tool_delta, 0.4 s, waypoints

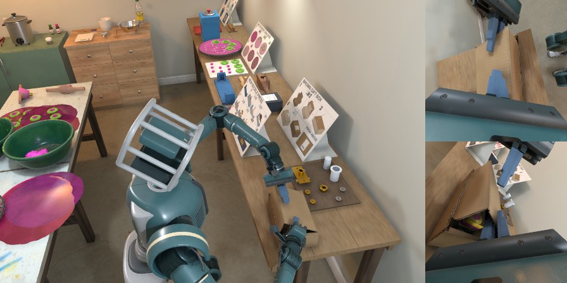R 258 1038 845, 28 21 94, 45 -89 7, 7. L 237 999 922, 29 82 -50, -88 43 21, 0. Base. Camera 1156, -3 60 80, 100 6 0

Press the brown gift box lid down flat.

R499495500501500500519 L498504504501500500500 B500500500
